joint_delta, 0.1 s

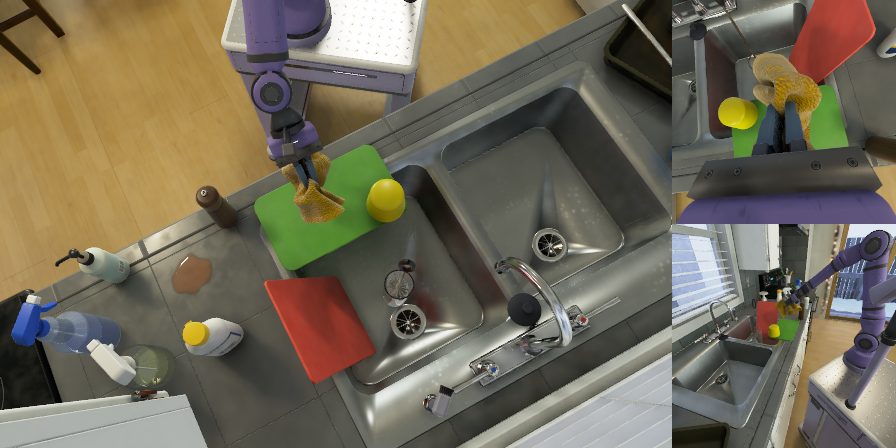R joints -11 11 0 120 81 18 83, 809 105 426, 62 44 -65, 58 -82 0, 8. Camera 1155 278 1399, -26 -10 -96, -18 98 -5

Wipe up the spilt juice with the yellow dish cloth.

R526534476456466527512497
